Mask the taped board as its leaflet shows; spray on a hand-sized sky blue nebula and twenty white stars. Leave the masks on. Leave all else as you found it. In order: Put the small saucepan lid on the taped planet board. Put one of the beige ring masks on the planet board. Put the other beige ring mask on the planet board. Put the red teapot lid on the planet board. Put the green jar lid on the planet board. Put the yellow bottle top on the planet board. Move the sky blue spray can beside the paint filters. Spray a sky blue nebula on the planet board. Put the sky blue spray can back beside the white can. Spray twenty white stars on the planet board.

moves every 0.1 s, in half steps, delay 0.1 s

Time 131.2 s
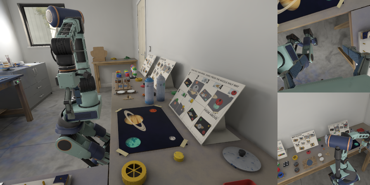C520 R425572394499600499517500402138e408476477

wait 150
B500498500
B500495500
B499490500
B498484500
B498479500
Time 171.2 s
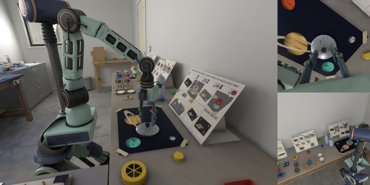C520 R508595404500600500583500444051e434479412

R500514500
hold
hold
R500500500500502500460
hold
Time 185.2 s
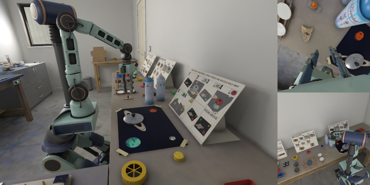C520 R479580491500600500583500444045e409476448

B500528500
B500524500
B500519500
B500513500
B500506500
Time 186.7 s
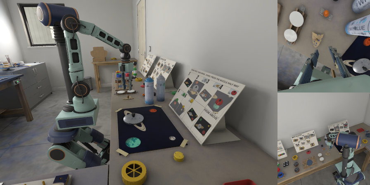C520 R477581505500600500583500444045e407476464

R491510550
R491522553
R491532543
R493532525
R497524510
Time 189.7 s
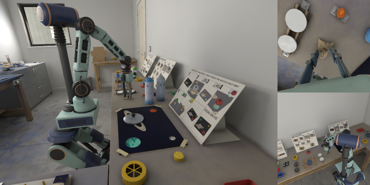C520 R475602517500600500583500445045e424477471

R500498500500502500463
hold
R502500499
hold
hold
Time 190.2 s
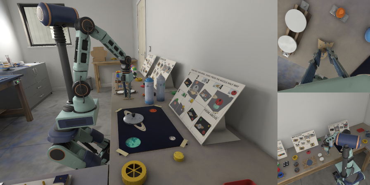C520 R475602517500600500583500444020e424477471

hold
hold
hold
hold
hold
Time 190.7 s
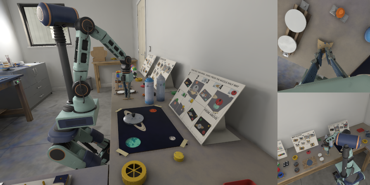C520 R475602517500600500583500444015e424477471

hold
hold
hold
hold
hold
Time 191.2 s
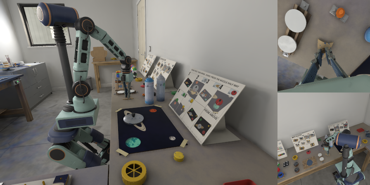C520 R475602517500600500583500444015e424477471

R500488500
R499474498
R500454490500506500500
R502442479500516500500
R503450466500526500500
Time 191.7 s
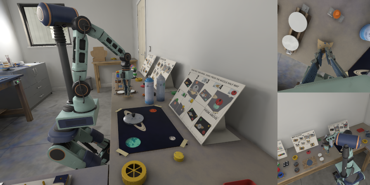C520 R475594516500600500581500441015e419477469

R503468456500532500500
R503482452500536503500
R503492449498536501500
R503496449498536501500
R503498449500536500500
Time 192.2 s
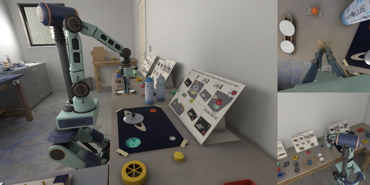C520 R476588503500600500558500419015e410476465

R503498449500536500500
R504498450497536500500
R503500449497536500500
R503500452498536501500
R504500450500536500500
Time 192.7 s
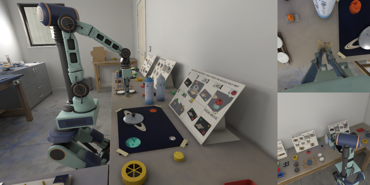C520 R477587489500600500528500404015e404476463

R503500449500536500500
R503500449498536501500e494500487
R504500450497536500500e497500485
R504502450497536500500
R503502449500536500500
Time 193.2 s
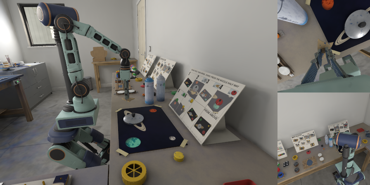C520 R478587475500600500493500400015e402476461

R503502449500536500500
R504504450498536501500
R503508452497536500500
R504512450497536500500
R502522454500532500500
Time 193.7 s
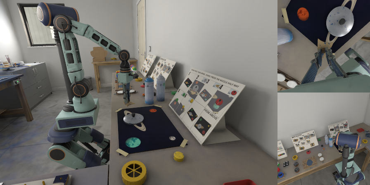C520 R479589461500600500460500409015e402476460

R502534462500526500500
R501536477497516500500
R501528492497508500500
R500514497
hold
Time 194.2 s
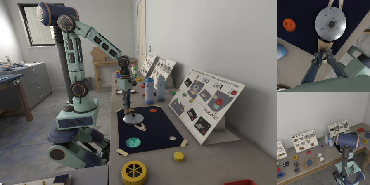C520 R479597455500600500444499417015e408475461

hold
hold
hold
hold
hold
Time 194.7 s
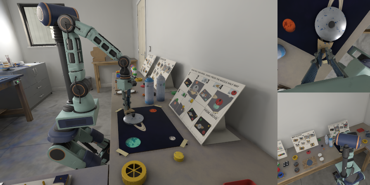C520 R479597454500600500444500417015e408475461

hold
hold
hold
hold
hold
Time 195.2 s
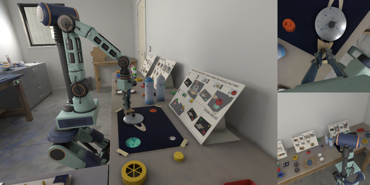C520 R479597454500600500444500417015e408475461

hold
hold
hold
hold
hold
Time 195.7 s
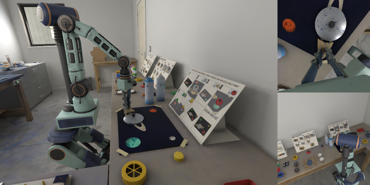C520 R479597454500600500444500417015e408475461

hold
R497508500
R496516498
R497518495
R498516494
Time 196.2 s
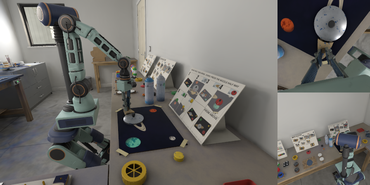C520 R479599454500600500444499417015e409475461

R501510494
R503504493500500500519
hold
R502500499
hold
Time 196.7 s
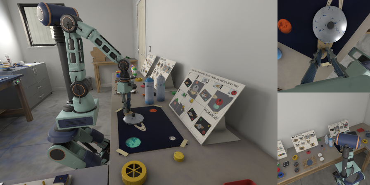C520 R479601453500600500445500417027e411476461

hold
hold
hold
hold
hold
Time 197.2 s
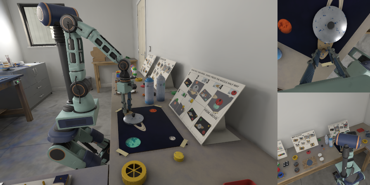C520 R479601453500600500445500417034e411476461

hold
hold
hold
hold
hold
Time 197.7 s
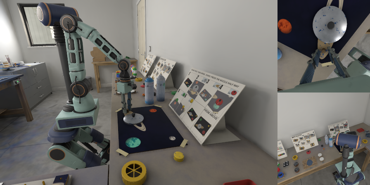C520 R479601453500600500445500417034e411476461

hold
hold
hold
hold
hold
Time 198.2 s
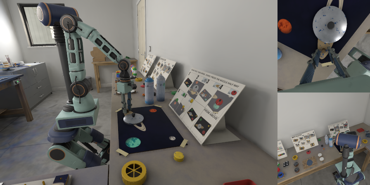C520 R479601453500600500445500417034e411476461

hold
hold
hold
hold
hold
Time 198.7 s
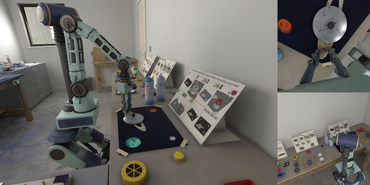C520 R479601453500600500445500417034e411476461

hold
hold
hold
hold
hold
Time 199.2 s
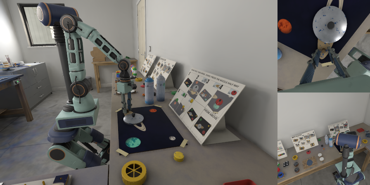C520 R479601453500600500445500417034e411476461

hold
hold
hold
hold
hold
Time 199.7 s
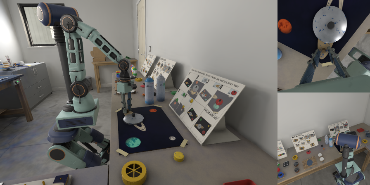C520 R479601453500600500445500417034e411476461

hold
hold
hold
hold
hold
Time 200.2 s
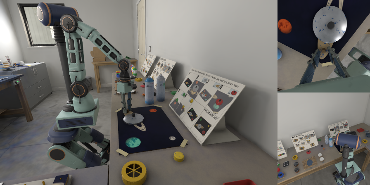C520 R479601453500600500445500417034e411476461

hold
R502488499
R507474500
R527458503499500498500
R552450507
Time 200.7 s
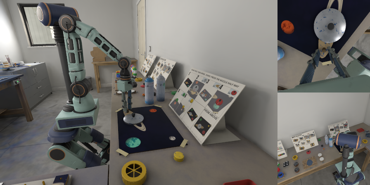C520 R480597453500600500444500417034e410475461

R577458512498500497500
R597472512497500495503
R603482518497500495500
R603486525498500494500
R601484532498500494500
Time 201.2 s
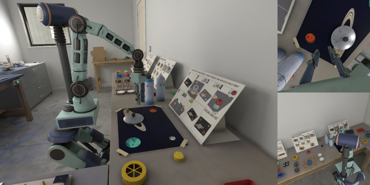C520 R504588457503600497444499417037e421477462

R599484535498500494500
R596484542497500492500
R595482548497500492503
R590482554497500495500
R587482561497500495500
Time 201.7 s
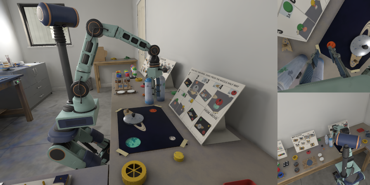C520 R530583468508600494444500417040e441482466

R582484564498500494500e555532537
R577482568498500494503e554536538
R576484573
R578488575499500496500
R577500571
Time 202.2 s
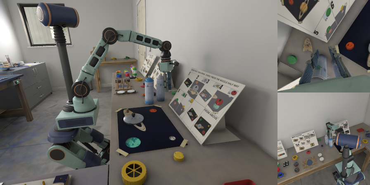C520 R550578485510599492444499417043e458492475

R576514566500500497503
R568536555
R553552541
R531546522
R513532508
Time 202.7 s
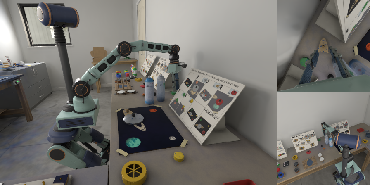C520 R569586501511599492444499417046e476511484

R504516502
hold
hold
hold
hold
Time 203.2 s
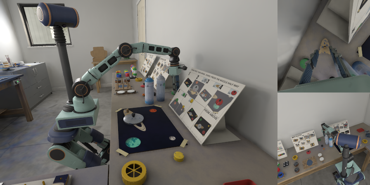C520 R570589502512599492444500417046e477513485

hold
hold
hold
hold
hold
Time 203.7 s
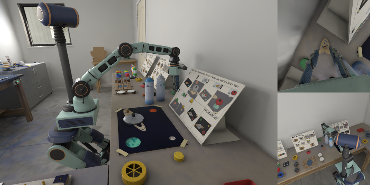C520 R570589502512599492444500417046e477513485

hold
hold
hold
hold
hold
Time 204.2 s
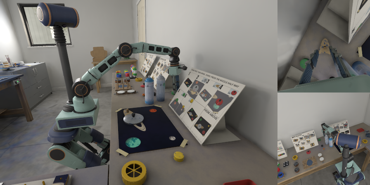C520 R570589502512599492444500417046e477513485

hold
hold
hold
hold
R500510497
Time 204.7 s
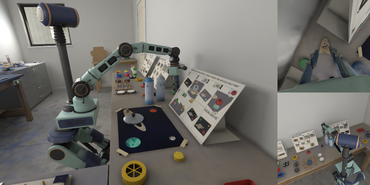C520 R570589502512599492444500417046e477513485

R501524494
R501544492
R500556493
R499548496
R499532498
